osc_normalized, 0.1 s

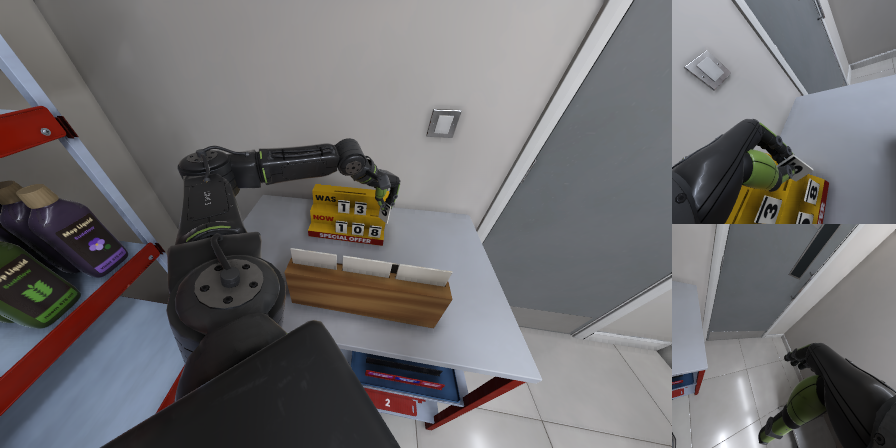R 406 -228 500, 0 0 -100, 100 0 0, 96, tips 15 -12 123, 21 106 124, 4 106 125, -13 107 122, -28 104 102. L 493 445 177, 15 -1 -99, -99 2 -15, 0, tips 15 -37 125, 24 -52 126, 6 -52 126, -10 -43 56, -22 -42 51. Base. Head 57 41. Camera 68 72 579, 41 63 -66, 84 -55 0

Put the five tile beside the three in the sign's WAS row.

[0.000, 0.000, 0.000, 0.000, 0.000, 0.000, -1.00, 0.000, 0.000, 0.000, 0.000, 0.000, 0.000, 0.000, 0.000, 0.000, 0.000, 0.000, 0.000, 0.000, 0.000, 0.000, 0.028, 0.079, 0.002, -0.001, 0.017, 0.266, 1.00, 0.000, 0.000, 0.000, 0.000, 0.000, 0.000, 0.000, 0.000, 0.000, 0.000, 0.000, 0.000, 0.000, 0.000, 0.000, 0.000, 0.000, 0.000, 0.000, 0.000]
